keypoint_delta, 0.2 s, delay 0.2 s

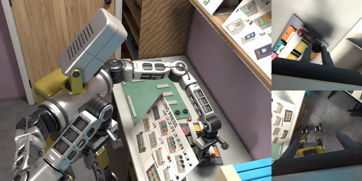R -71 793 581, 0 100 0, -60 0 -80, 110. L 379 1130 846, 0 100 0, -82 0 -58, 28. Base. Camera 1211, 3 66 75, 100 -5 0

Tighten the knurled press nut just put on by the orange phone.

R500500500 L500500500498500539503500458 B500500500
